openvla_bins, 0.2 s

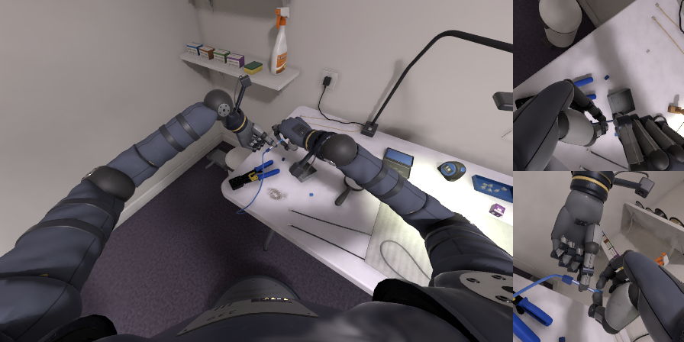R 80 -102 574, -18 11 98, -58 -81 -1, 0, tips 18 35 106, 19 56 107, 7 45 64, -10 42 57, -21 41 52. L 54 -89 573, 85 48 22, 23 5 -97, 0, tips 15 -39 124, 17 -51 125, 7 -45 63, -10 -43 56, -22 -42 50. Base. Head -6 52. Camera 1321, 0 -62 -78

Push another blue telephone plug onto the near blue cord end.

128 128 128 128 128 128 0 128 128 128 128 128 128 128 128 128 128 128 128 128 128 128 128 128 128 128 128 128 0 128 128 128 128 128 128 128 128 128 128 128 128 128 128 128 128 128 128 128 128
